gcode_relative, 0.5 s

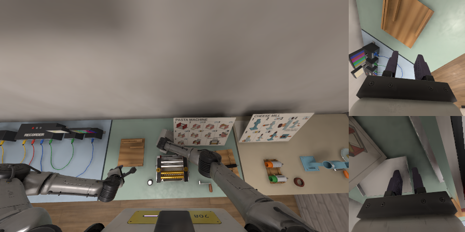R 315 57 918, -4 -9 -100, -93 36 0, 26. L 158 324 1104, 36 17 -92, -89 -25 -39, 40. Base. Head 0 69. Camera 216 0 1876, 36 0 -93, 0 -100 0

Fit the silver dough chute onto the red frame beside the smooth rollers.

T1 G91 G1 X-1.1 Y-3.8 Z-6.4 A0.0 B0.0 C0.0 S0.1
